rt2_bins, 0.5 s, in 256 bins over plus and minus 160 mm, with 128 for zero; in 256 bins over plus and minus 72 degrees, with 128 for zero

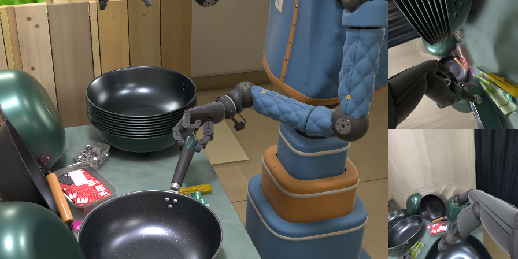R 550 -128 419, 6 76 -64, 99 4 15, 96, tips 17 -13 122, 29 106 123, 6 107 125, -18 107 121. L 455 195 134, 49 80 -34, -87 49 -7, 24, tips 17 -26 123, 25 -66 124, 6 -66 125, -13 -40 61. Camera 828 1543 1008, -24 -83 -51, -96 27 1

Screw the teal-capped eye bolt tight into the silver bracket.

0 128 128 128 128 128 128 0 128 128 128 128 128 128 128 128 128 128 128 128 128 128 128 139 149 120 230 126 135 134 128 125 130 128 125 130 128 128 125
